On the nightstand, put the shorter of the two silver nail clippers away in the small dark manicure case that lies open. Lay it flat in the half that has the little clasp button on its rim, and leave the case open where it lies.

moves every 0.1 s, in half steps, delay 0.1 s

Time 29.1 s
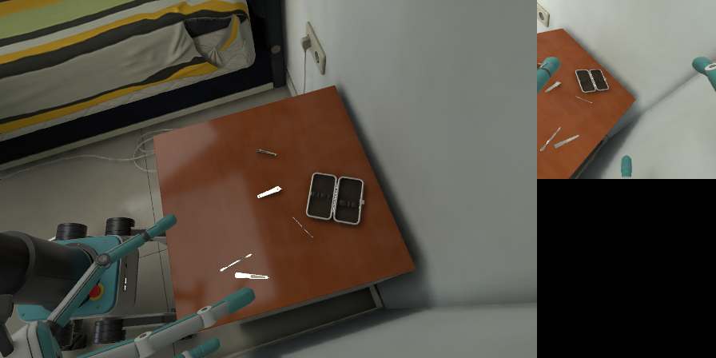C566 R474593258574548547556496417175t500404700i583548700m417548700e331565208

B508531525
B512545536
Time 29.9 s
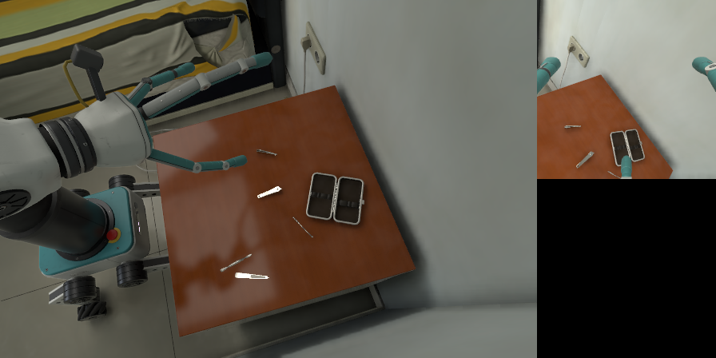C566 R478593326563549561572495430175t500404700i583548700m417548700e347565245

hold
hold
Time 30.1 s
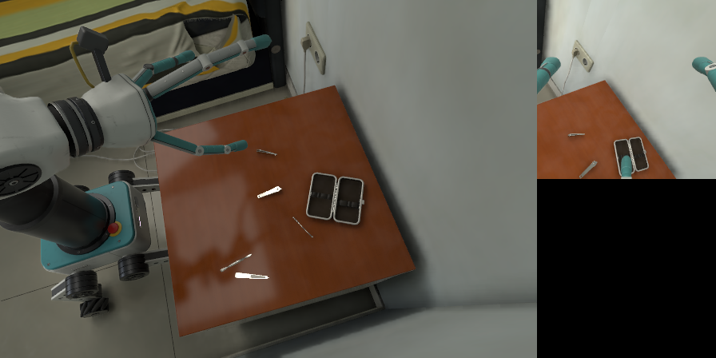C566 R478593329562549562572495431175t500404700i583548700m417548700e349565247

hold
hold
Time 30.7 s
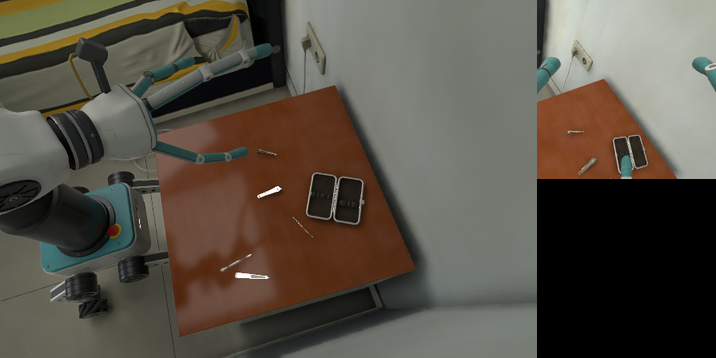C566 R478593327562548562573496431175t500404700i583548700m417548700e349565247

hold
hold
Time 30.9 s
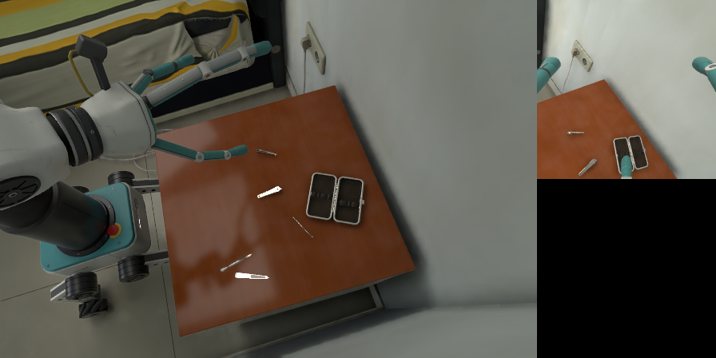C566 R478593327562548562573496431175t500404700i583548700m417548700e349565248

R493494502508510515500t500504500i497498500m503498500 B500500500
R488490505520522532500t500509500i492495500m508495500
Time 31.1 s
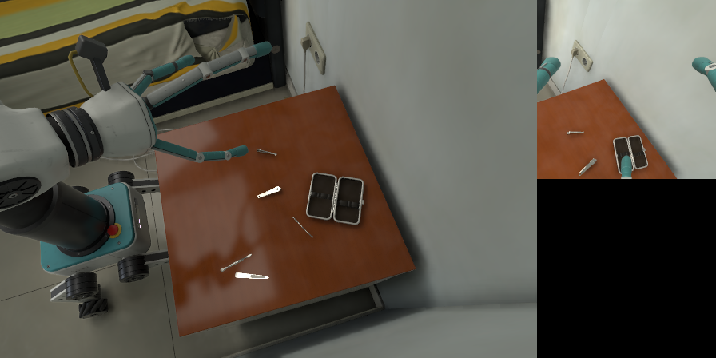C566 R478593327562548562572496431175t500404700i583548700m417548700e349565248

R483484509529534548500t500512500i490494500m510494500
R479484511533540556500t500511500i490495500m510495500
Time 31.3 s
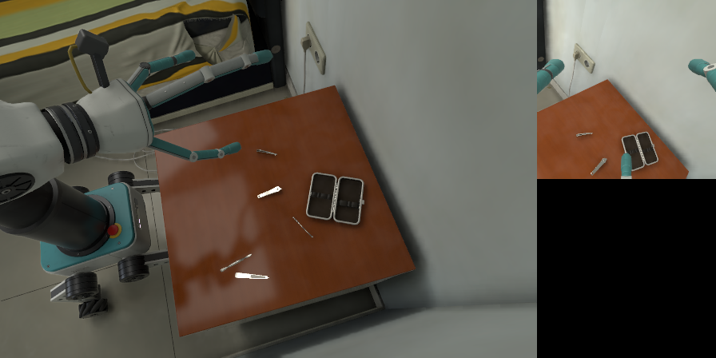C566 R477593327561551561567509426165t500411700i577544700m423544700e348566251

R479482511536546562500t500511500i490495500m510495500
R478482510536550562500t500511500i490495500m510495500
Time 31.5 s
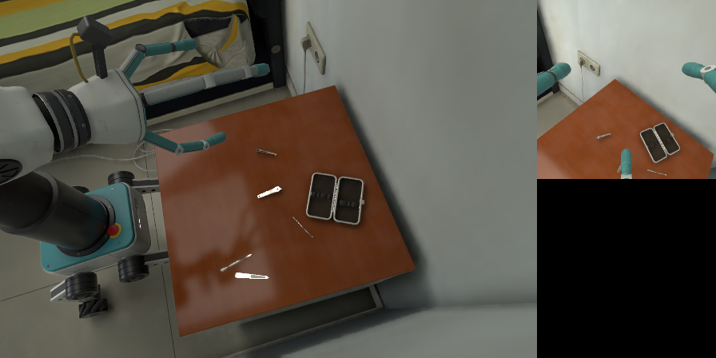C566 R475592328559555559554527420151t500418700i571541700m429541700e346566260

R479482511534550558500t500511500i491494500m509494500
R479484511530546554500t500511500i491494500m509494500e503492583
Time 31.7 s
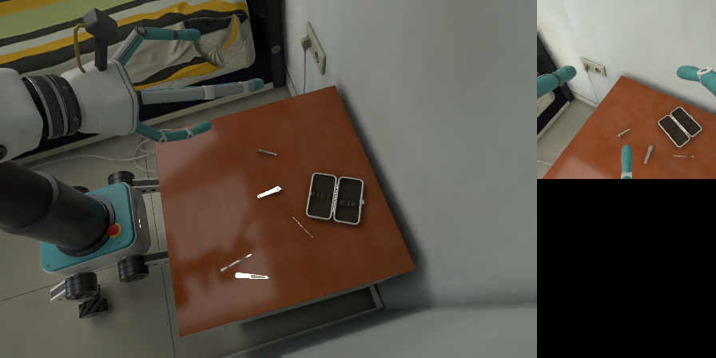C566 R473590329557560557535545418136t500426700i564538700m436538700e344566271

R482486508525540547500t500511500i491494500m509494500e512498535
R488488505520534537500t500511500i490495500m510495500e515502498
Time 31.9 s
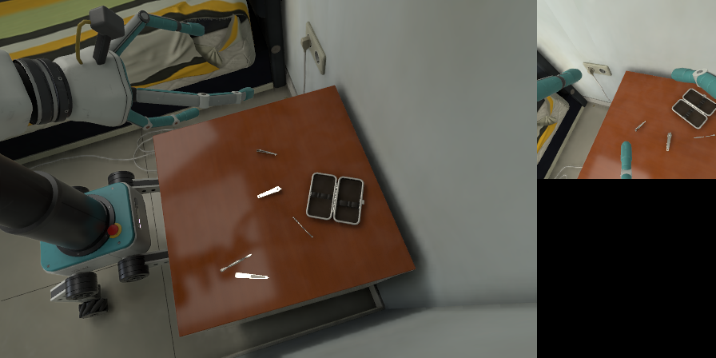C566 R472590330554564555515557419122t500433700i559534700m441534700e344566280

R490492502512522522500t500511500i490495500m510495500e512504487
Rt500511500i490494500m510494500e507502490
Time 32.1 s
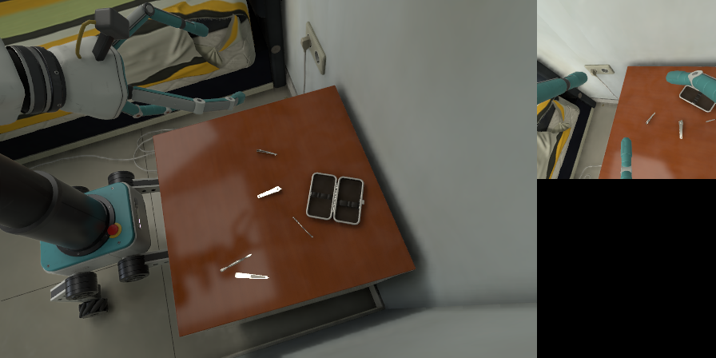C566 R471589330553566553501562422108t500440700i553530700m447530700e345566281

Rt500511500i490494500m510494500
Rt500512500i490494500m510494500
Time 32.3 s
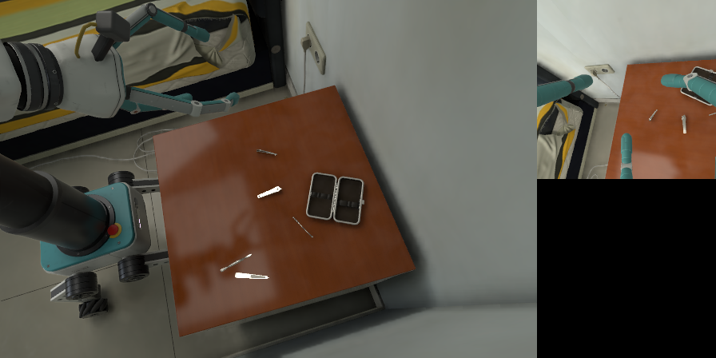C566 R470589329553567553497563423094t500447700i546527700m454527700e345566280

R499498501500500500500t500512500i490494500m510494500
Rt500512500i490494500m510494500
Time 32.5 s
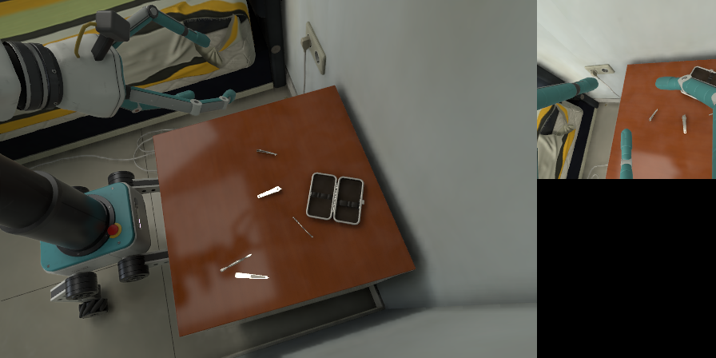C566 R470589330553567553497563423079t500455700i540523700m460523700e345566280

R499502501t500512500i489494500m511494500
R499508501t500512500i489494500m511494500e501510499
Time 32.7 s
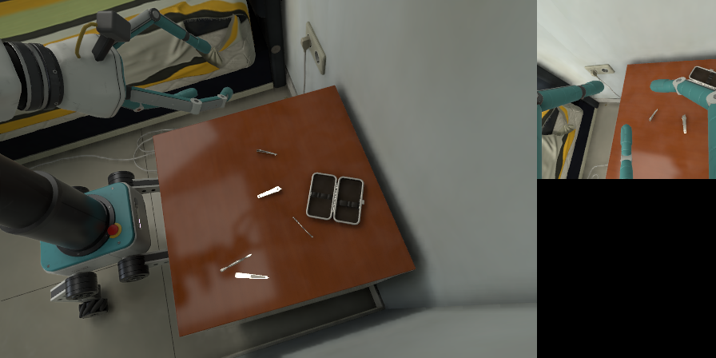C566 R470589329552567553497563423064t500463700i534519700m466519700e345566280

R497518503t500513500i489494500m511494500e501522499
R497530500t500506500i490494500m510494500e501534499
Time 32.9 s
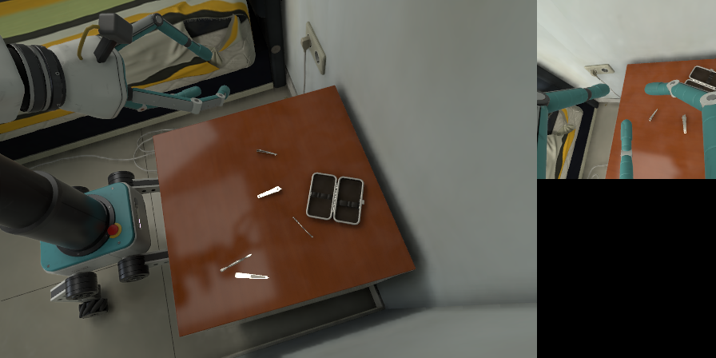C566 R471590330552567553497563423048t500471700i527516700m473516700e345566280

R497540500t500506500i495497500m505497500e501544499
R497550500t500503499i497498499m503498499e501550499
